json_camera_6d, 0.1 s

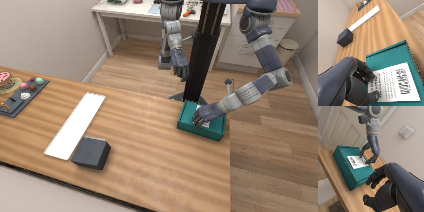R 121 -147 774, 7 74 66, 25 63 -73, 22, tips 15 28 124, 23 66 126, 6 65 125, -10 41 66, -21 39 60. L 208 68 718, 0 59 81, 100 -1 0, 30, tips 15 -24 124, 21 -69 125, 4 -69 125, -12 -70 122, -28 -72 109. Base. Camera 712, -1 -59 -81
{"right": {"position": [0.121, -0.147, 0.774], "rotation": [0.965, -0.216, 0.146, 0.252, 0.632, -0.732], "gripper": 0.022, "thumb": [0.015, 0.028, 0.124], "index": [0.023, 0.066, 0.126], "middle": [0.006, 0.065, 0.125], "ring": [-0.010, 0.041, 0.066], "little": [-0.021, 0.039, 0.060]}, "left": {"position": [0.208, 0.068, 0.718], "rotation": [-0.008, -0.806, 0.591, 1.000, -0.008, 0.002], "gripper": 0.030, "thumb": [0.015, -0.024, 0.124], "index": [0.021, -0.069, 0.125], "middle": [0.004, -0.069, 0.125], "ring": [-0.012, -0.070, 0.122], "little": [-0.028, -0.072, 0.109]}, "base": [0.000, 0.000, 0.000]}

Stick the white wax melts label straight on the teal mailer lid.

{"right": {"position": [0.121, -0.146, 0.774], "rotation": [0.965, -0.216, 0.146, 0.252, 0.633, -0.732], "gripper": 0.032, "thumb": [0.015, 0.019, 0.124], "index": [0.023, 0.074, 0.126], "middle": [0.006, 0.074, 0.125], "ring": [-0.010, 0.041, 0.066], "little": [-0.021, 0.040, 0.060]}, "left": {"position": [0.209, 0.069, 0.719], "rotation": [-0.006, -0.810, 0.587, 1.000, -0.012, -0.006], "gripper": 0.036, "thumb": [0.013, -0.022, 0.124], "index": [0.022, -0.069, 0.125], "middle": [0.004, -0.076, 0.127], "ring": [-0.012, -0.069, 0.122], "little": [-0.028, -0.072, 0.109]}, "base": [0.000, 0.000, 0.000]}
